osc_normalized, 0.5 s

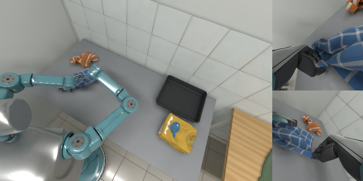R 602 -194 902, 0 0 -100, 96 29 0, 0, tips 13 41 124, 21 44 123, 4 49 125. L 526 40 795, 0 0 -100, -26 -97 0, 26, tips 15 -26 124, 21 -68 125, 4 -67 125. Base. Camera 74 -444 1692, 48 -5 -88, 3 -100 7

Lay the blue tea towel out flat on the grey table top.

[0.000, 0.000, 0.000, 0.000, 0.000, 0.000, 1.00, 0.000, 0.000, 0.000, 0.000, 0.000, 0.000, 0.000, 0.000, 0.000, 0.005, 0.009, 0.003, 0.000, 0.000, 0.000, 0.67, -0.001, -0.038, 0.002, 0.000, 0.032, -0.001, 0.000, 0.048, -0.001, 0.000, 0.000, 0.000]
